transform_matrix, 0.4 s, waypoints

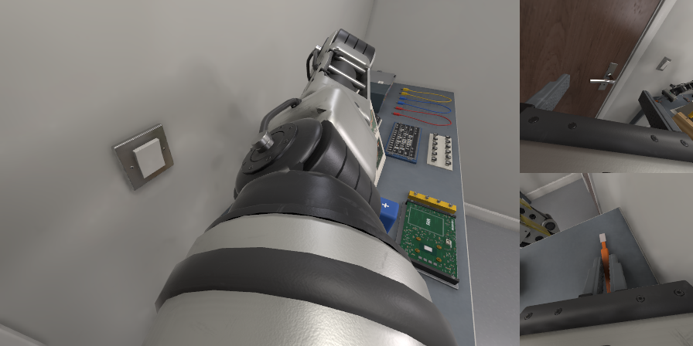R 173 -521 19, 36 61 -70, 86 -51 0, 11. L 291 266 268, 61 -79 -7, -77 -61 18, 110. Base. Head -78 40. Camera 58 -83 512, 16 -75 -64, -98 -21 0
right matrix: 0.358 0.862 0.359 0.173 0.605 -0.507 0.614 -0.521 0.711 -0.002 -0.703 0.019; gripper: 0.011
left matrix: 0.187 -0.767 0.613 0.291 0.059 -0.615 -0.787 0.266 0.981 0.183 -0.070 0.268; gripper: 0.110
base: 0.000 0.000 0.000
head: -1.361 0.698

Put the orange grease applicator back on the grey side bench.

right matrix: 0.357 0.862 0.361 0.173 0.611 -0.507 0.607 -0.521 0.706 0.004 -0.708 0.018; gripper: 0.028
left matrix: 0.187 -0.767 0.613 0.291 0.059 -0.615 -0.787 0.266 0.981 0.183 -0.070 0.269
head: -1.359 0.698
